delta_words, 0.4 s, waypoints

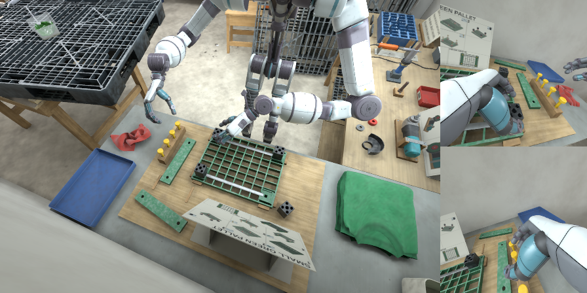R -292 734 636, 46 71 -54, -76 0 -64, 60, tips 22 18 153, 30 98 155, 6 98 155. L -43 836 613, -70 66 26, 34 0 94, 62, tips 21 -16 153, 30 -99 155, 6 -99 154. Base. Camera 1726, -4 85 53, 100 5 0

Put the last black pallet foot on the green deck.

R right 0 open 1t500499500i500500500m500499500 L right 43 up 40 near 48 ccw 8t500500500i500500500m500500500 B500500500
